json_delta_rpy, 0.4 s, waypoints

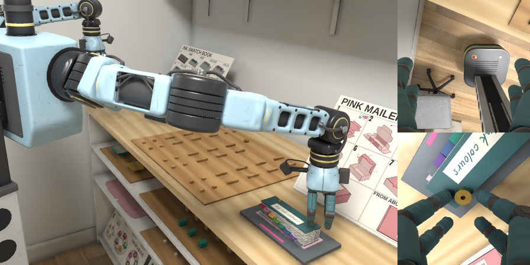R 339 -665 67, 2 -7 -100, 93 36 0, 27, tips 18 -22 131, 19 22 131, -19 21 131, -19 -21 131. L 416 222 237, 0 0 -100, 0 -100 0, 112, tips 19 66 131, 19 -66 131, -19 -66 131, -19 66 131. Base. Camera -401 -877 538, 74 56 -36, 62 -79 4

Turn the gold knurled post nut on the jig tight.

{"right": {"position": {"x": 0.4, "y": -0.2, "z": -0.1}, "rotation": {"roll": -0.1, "pitch": 0.0, "yaw": 1.3}, "grip": 0.18, "thumb": {"thumb_x": 0.0, "thumb_y": 5.0, "thumb_z": 0.0}, "index": {"index_x": 0.0, "index_y": -6.0, "index_z": -1.0}, "middle": {"middle_x": 0.0, "middle_y": -4.0, "middle_z": 0.0}, "ring": {"ring_x": 0.0, "ring_y": 5.0, "ring_z": 0.0}}, "left": {"rotation": {"roll": -0.1, "pitch": 0.0, "yaw": 0.0}}, "base": {"forward": -0.1, "left": -0.1, "turn_left": 0.0}}
